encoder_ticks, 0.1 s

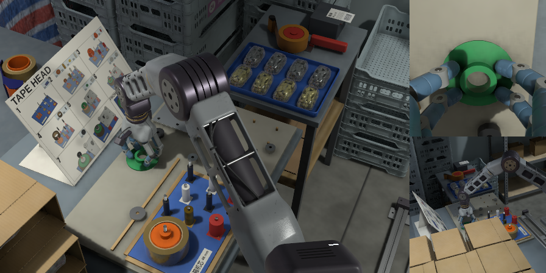R joints 31 49 84 0 47 -26, 865 -331 37, 0 0 -100, 100 -8 0, 40, tips 18 -28 146, 18 28 147, -18 29 146, -18 -28 147. Torso joints 334. Base. Camera 232 489 1169, 32 -61 -72, -89 -46 0
2396,2602,3003,2046,2584,1753,40,18,-28,146,18,28,147,-18,29,146,-18,-28,147,334,0,0,2048

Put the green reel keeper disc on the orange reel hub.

2396,2602,3003,2046,2584,1753,31,18,-23,146,18,22,147,-18,24,146,-18,-23,147,334,0,0,2048
